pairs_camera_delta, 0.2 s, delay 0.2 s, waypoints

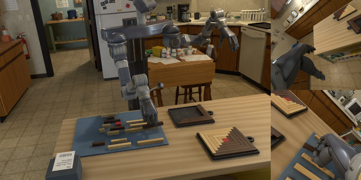R 92 178 1254, 12 91 39, 26 35 -90, 4, tips 18 33 107, 19 59 108, 6 43 67, -10 41 60, -22 41 54. L 597 -275 1629, 8 92 38, -42 -32 85, 96, tips 15 12 123, 21 -106 124, 4 -106 125, -13 -107 122, -28 -104 102. Base. Camera 696, -8 -92 -38

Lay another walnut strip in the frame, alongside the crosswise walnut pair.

R: position x=+37 y=-18 z=+19 rotation rx=-0.8 ry=-11.7 rz=-4.9 grip=-4 thumb thumb_x=+0 thumb_y=+2 thumb_z=-1 index index_x=+0 index_y=-3 index_z=-2 middle middle_x=+0 middle_y=+0 middle_z=+0 ring ring_x=+0 ring_y=+0 ring_z=+0 little little_x=+1 little_y=+0 little_z=+0 | L: position x=+0 y=+0 z=+0 rotation rx=+0.0 ry=+0.0 rz=-0.1 | base forward=+0 left=+0 turn_left=+0.0
